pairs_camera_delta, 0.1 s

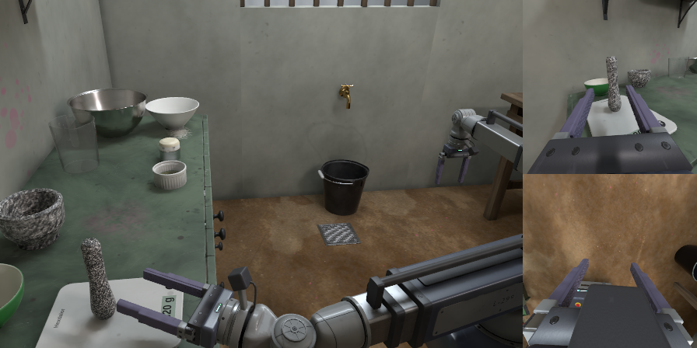R 690 22 1524, -1 89 46, 99 -5 12, 80. L -184 176 624, -95 -25 21, 30 -44 85, 60. Camera 1365, 1 -89 -46

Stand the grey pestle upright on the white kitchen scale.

R: position x=+0 y=+0 z=+0 | L: position x=+17 y=+3 z=-7 rotation rx=+0.0 ry=-0.8 rz=-0.4
